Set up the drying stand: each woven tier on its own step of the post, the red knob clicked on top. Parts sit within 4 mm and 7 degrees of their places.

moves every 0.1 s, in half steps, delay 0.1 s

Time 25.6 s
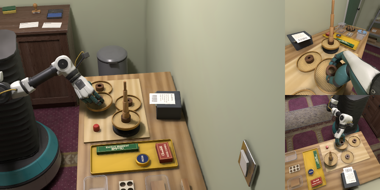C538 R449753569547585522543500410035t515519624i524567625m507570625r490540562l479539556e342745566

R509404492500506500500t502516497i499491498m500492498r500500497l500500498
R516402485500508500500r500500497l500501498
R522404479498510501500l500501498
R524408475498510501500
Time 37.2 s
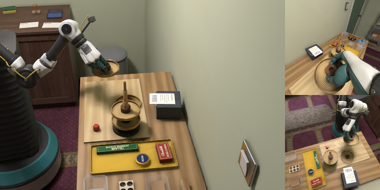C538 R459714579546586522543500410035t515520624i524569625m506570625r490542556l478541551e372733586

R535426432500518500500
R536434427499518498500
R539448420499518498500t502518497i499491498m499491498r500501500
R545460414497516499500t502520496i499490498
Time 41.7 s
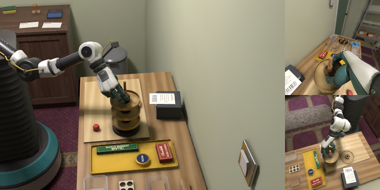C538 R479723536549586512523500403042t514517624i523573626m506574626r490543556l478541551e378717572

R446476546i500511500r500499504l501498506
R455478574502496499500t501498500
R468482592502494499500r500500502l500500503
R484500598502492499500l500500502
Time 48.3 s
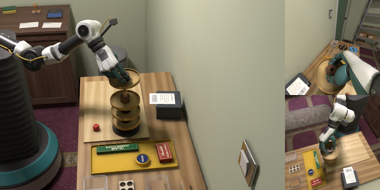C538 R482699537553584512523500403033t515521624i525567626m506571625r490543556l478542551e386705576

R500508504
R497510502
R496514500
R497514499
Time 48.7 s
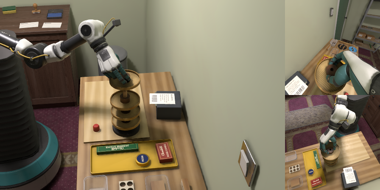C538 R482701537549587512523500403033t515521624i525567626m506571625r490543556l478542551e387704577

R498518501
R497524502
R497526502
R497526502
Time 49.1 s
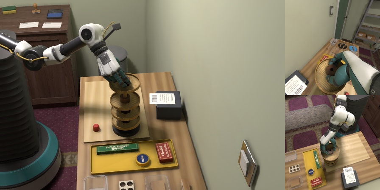C538 R482705537549587512523500403033t515521624i525567626m506571625r490543556l478542551e386706577

R498524501
R498520501
R497516502
R497510502t503518496i498490497m500491497
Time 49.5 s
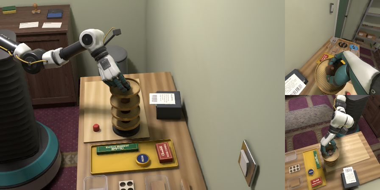C538 R482711537549587512523500403033t515521624i525567626m506571625r490543556l478542551e384709576

hold
hold
hold
Rt501509499i499495499m500496499
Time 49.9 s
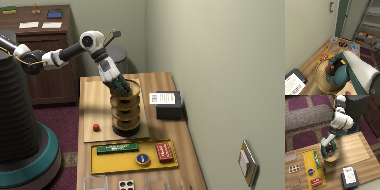C538 R482712537549586512523500403034t516520624i524567625m506571625r490543556l478542551e384710576

R497496502t499500500i500499500m500500501
R494492502t500498500i500502500m500502500
R490486499t500496500i500504500m500504500
R475482495t500491500i500514500m500510500r500499502l500499501
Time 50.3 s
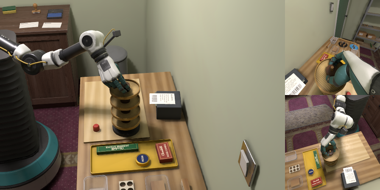C538 R482712537549586512523500403037t515518624i524569626m506572626r490543556l478542551e384710576

R459482491500502500500t500491500i499515500m500510500r500497503l501498505
R440492488500504500500t500496500i499509500r500499505l500499503
R426508488499506503500m500502500r500499503l501498503
R428538492499508503500r500500502l501498503
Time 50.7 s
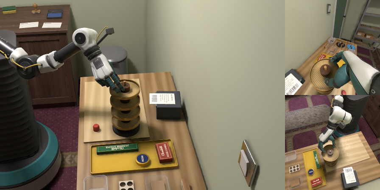C538 R471709535549587510521500402058t515510624i523583626m506583625r490541560l478540555e375715565

R437566495499510503500i500499500r500500502
R447584499501510502500r500500502l500500502
R455588500501510502500r500500502l500500502
R463592502499512503500r500500502
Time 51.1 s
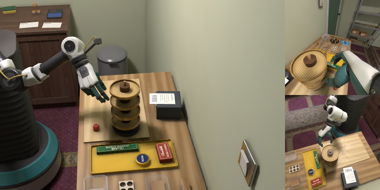C538 R460721534549587507514500401057t515511624i523582626m506582625r490541562l479538557e363722556

R467592504500512504500r500500502
R469592503501510502500r500500502l500501501
R472584501500506500500
R479570501499504503500
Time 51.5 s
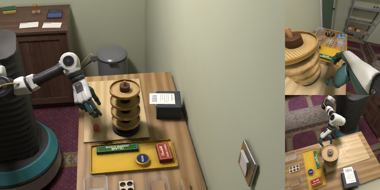C538 R453741534548588503506500400056t515511624i523582626m506582625r490541565l479539559e352728553

R485556503
R492538503500500500500
R496526500
R498512501
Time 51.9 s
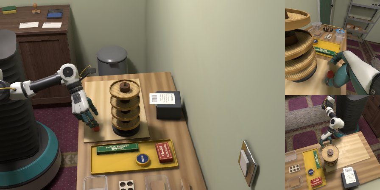C538 R449754534547588502504500400056t515511624i523582626m506582625r490541565l478539560e347733554

hold
hold
R499508503t500505500i500496500m500495500
R498514501
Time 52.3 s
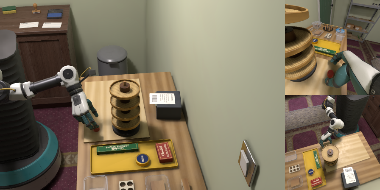C538 R449756534547588502504500400054t515512624i523581626m506581626r490541565l478539560e346734554

R498518501t500505500i500495500m500495500
R498520501t500504500i500495500m500495500
R498520501t500504500i500494500m500495500
R498518501t499504500i500494500m500495500
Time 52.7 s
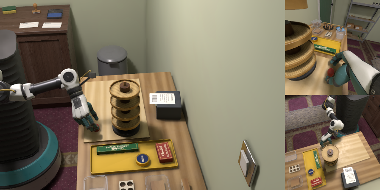C538 R449760534547588502504500400042t516518624i523575626m506574626r490541565l478539560e346735555

R499514503t499504500i500494500m500495500
R499512503t500504500i500494500m500495500
R498510501t500505500i500494500m500495500
R498508501t500505500i500494500m500494500
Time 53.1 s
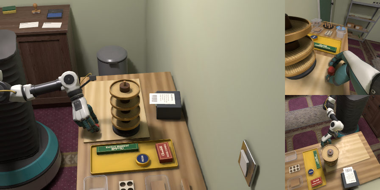C538 R449763534547588502504500400030t515523625i523567626m506568626r490541565l478539560e345736557

Rt500505500i500493500m500494500
R501502502t500505500i500493500m500494500
R500502500t500502499i500498499m500499499
R498502501t500507498i500498498m500498498l500500499
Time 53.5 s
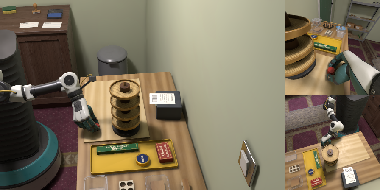C538 R449764534547588502504500400023t515524625i524562626m506563626r490541565l478539560e345737557

Rt501512497i499496498m500496498r500500497l501500497
Rt501513497i499494498m500495498
R498498501r500500497l501501497
R498490501m500494498r500500497l501500498
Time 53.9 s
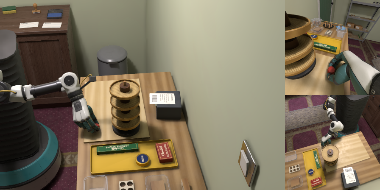C538 R449764534547588502504500400021t515526624i524562625m506564625r490541563l479540557e345737557

R498476501l500500498
R499458503r500500497l500500498
R499440503500498500500
R501420502500496500500r500501497l500501498
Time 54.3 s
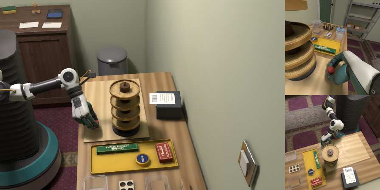C538 R449755534547588502505500400021t515526624i524562625m507564625r490541559l479540554e346733554

R503406501500494500500
R506400501500492500500
R511398502500492500500r499501498l500501498
R518398503500490500500
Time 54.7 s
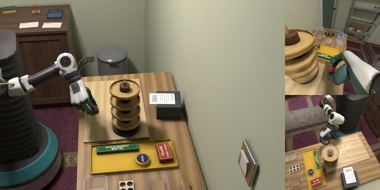C538 R450737534547588504509500400021t515526624i524562625m507564625r490541557l479541552e349726548

R524398504500490500500
R527400504500490500500
R531404504500490500500
R545410504500492500500
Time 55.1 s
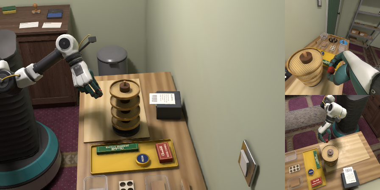C538 R457712534546588509518500402021t515526624i524562625m507564625r490542556l478542551e364717553

R559422507500492500500
R571442511499494498500
R576466511499496498500
R568488509
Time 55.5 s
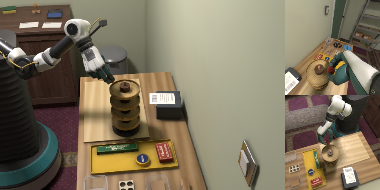C538 R472699536545589511523501403021t515526624i524562625m507564625r490542556l478542551e383707571

R556500507
R538506507
R522506505
R508502502499500498500
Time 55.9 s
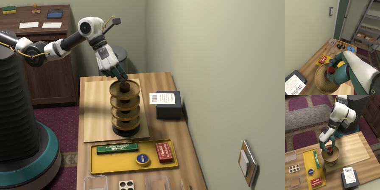C538 R481699537545588511523501403021t515526624i524562625m507564625r490542556l478542551e388700579

R501502502
hold
R497500502
hold
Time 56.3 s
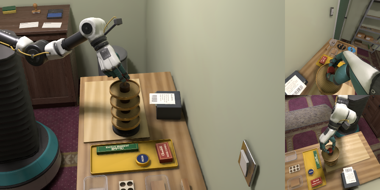C538 R482699537545588511523500403021t515526624i524562625m507564625r490542556l478542551e389700579

R497502502498500504500
R497504502495500508500
R498504504
R497506502
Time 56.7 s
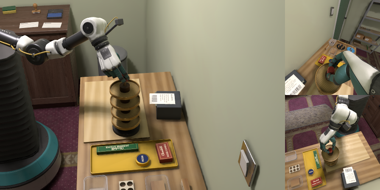C538 R482700537542590509523499403021t515526624i524562625m507564625r490542556l478542551e389699580

R496508500
R496508500
R497510502
R498512501
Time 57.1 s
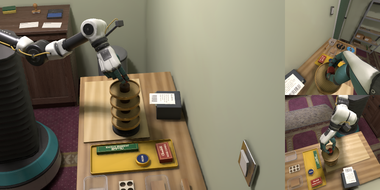C538 R481702537542590509523499403021t515526624i524562625m507564625r490542556l478542551e389700580

R498512501
R497510502
R497504502
hold
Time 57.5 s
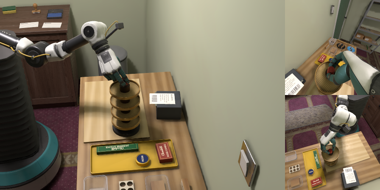C538 R481704537543590509523499403021t516526624i524562625m507564625r490542556l478542551e388702579

hold
R498498501t500506499i500497499m500497499
R498494501t501500500i500500501m500499500
R498484501t500498500i500502500m500502500
R497476499t500496500i500504500m500504500
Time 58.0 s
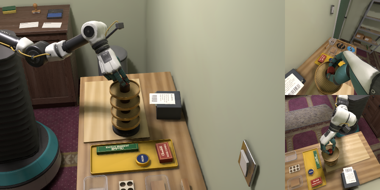C538 R482704537542590509523499403023t516525624i524563626m507564625r490542556l478542551e389701580

R500474493t500491500i500513500m500512500r500499502l500499501
R502476484t500493500m500510500r500498506l501497503
R503482479t500497500i500508500r500500505l501498505
R504490476r500500503
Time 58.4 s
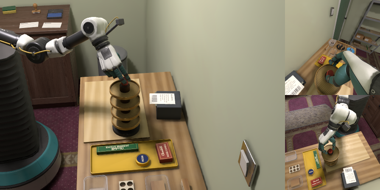C538 R482698534542590509523499403042t516517624i524575626m507575625r490540560l479539553e390695580

R504498481500500500500r500500502l500500502
R503504486r500500502l500500503
R501508494t499500500r500500502l500500504
R497514499r500500502l500500503
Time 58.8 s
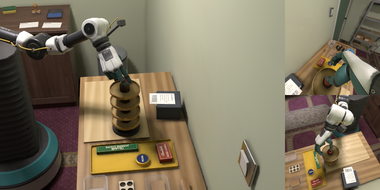C538 R484698530542590510523500403043t516518624i524576626m507576625r490541563l478539557e391692579

R497518502r500500502
R497524502r500500502
R498532501l501500500
R500536500t496500500r500499501
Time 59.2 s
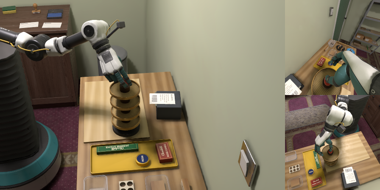C538 R483700530543590510523500403042t518518624i524576626m507576625r490541565l478539559e390694578

R501538502t493500500
R502540503t491501500
R505540504t488501501
Rt486501501
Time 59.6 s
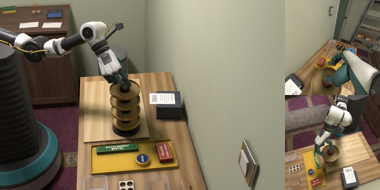C538 R483701530544589511523500403043t523518624i524576626m507576625r490540566l479539559e389695577

Rt485501500
R505538504t484501500
R505528504t482501499
R505514504t481501499
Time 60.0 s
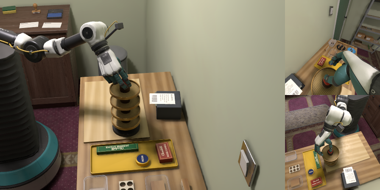C538 R483701530544589512523501403042t521518624i524576626m507576625r490540566l479539559e390694577

R502502503t481501499
R499492503
R497490507t489500499
R494490513t496500499
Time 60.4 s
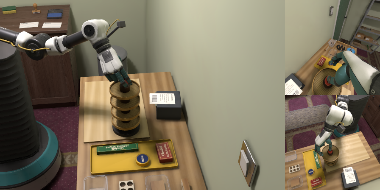C538 R484699531542590511523501403041t504519624i524576626m507576625r490540566l479539559e391692579

R492492522t507499501
R491500527t512499501
R491510527t511499501
R491520523
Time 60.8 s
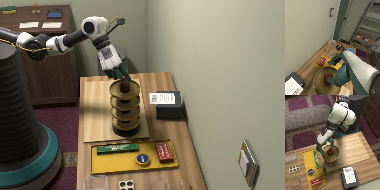C538 R482698535542590509523499403042t511518624i524576626m507576625r490540566l479539559e390696580

R493524514
R494524509
R495520503
R497516502
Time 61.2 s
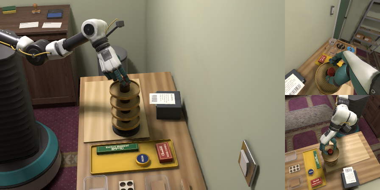C538 R482703538542590509523499403042t515518625i524576626m507576625r490540566l479539559e388701580

hold
R498502501
hold
hold
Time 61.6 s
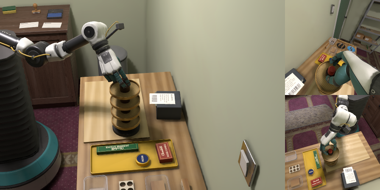C538 R482705538542590510523500403042t515518625i524576626m507576625r490540566l479539559e388702580

Rt500506500i500494500m500495500
hold
Rt500506500i500494500m500495500
Rt500505500i500494500m500495500
Rt500505500i500494500m500495500
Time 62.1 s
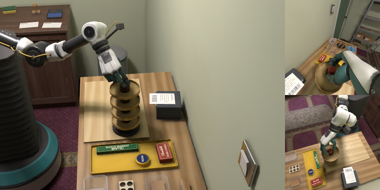C538 R482705537542590510523500403029t515525625i524568626m507569625r490540566l479539559e388702580

Rt500505500i500494500m500495500
Rt500506500i499494500m500495500
Rt500500499i499494500m499500500
Rt500504499i499497499m499498499
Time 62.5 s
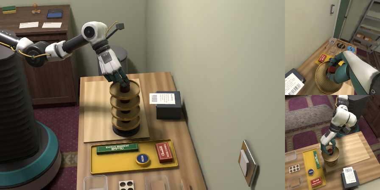C538 R482705537542590510523499403022t515527625i524562626m507566626r490540566l479539559e388702580

Rt501511497i499496498m500495498r500501498l500500499
Rt501515497i499495498m500494498r500500497l500500497
Rr500500497l501500497
Rt501512497r500500497
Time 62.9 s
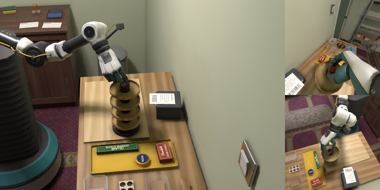C538 R482705538542590510523500403020t515529625i524562626m506566625r490540563l479539557e388702580

R497498502i499494498m500494498r500500497l501501497
R497496502r500500497
R497492499
R497494499t500513496r500501497l500500498
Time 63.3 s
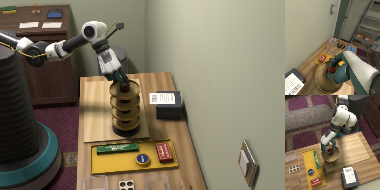C538 R482704537542590510523500403020t515529625i524562626m506566625r490540560l479540554e388701580

Rt500512497l500500498
R497498502r500501498
Rr500501498l500501499
hold
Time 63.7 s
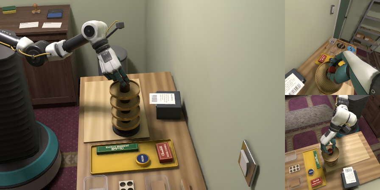C538 R482704537542590510523500403020t515529625i524562625m506566625r490541557l479540552e388701580

hold
R497494502r499501499l500501499
R497488502
R497486502
R498486501
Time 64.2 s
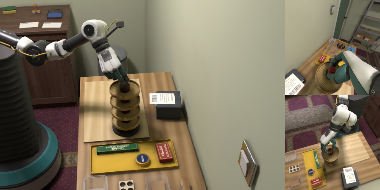C538 R482702538542590510523500403020t514529625i524562625m506566625r490542556l478542551e389700580

R498486501
R497488502
R497494502
hold
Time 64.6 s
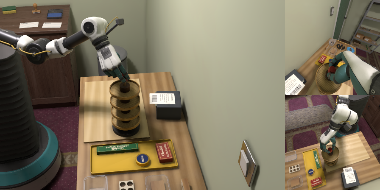C538 R482700538542590510523500403020t514529625i524562625m506566625r490542556l478542551e389698580

hold
R499502503499500506500
R502504503497500509500
R500504504
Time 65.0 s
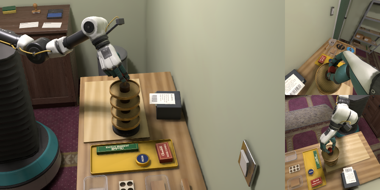C538 R482700538540591509523500403020t514529625i524562625m506566625r490542556l478542551e391696582

R498508504499500503500
R496508500
R497508499
R498510501
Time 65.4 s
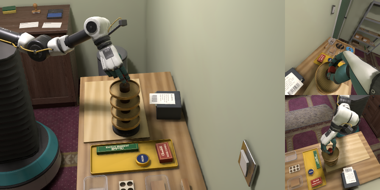C538 R482702538538592508523499403020t514529625i524562625m506566625r490542556l478542551e391696582

R497512502
R497512502
R497510502
R497504502
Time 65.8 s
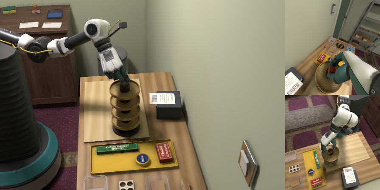C538 R482704538538592508523499403020t514529625i524562625m506566625r490542556l478542551e390698582

hold
hold
R498498501t501509498i500496499m500495498r500501500
R498494501t500503500i500499500m500498500r500501500
R498484501t500499500i500501500m500501500r500499500
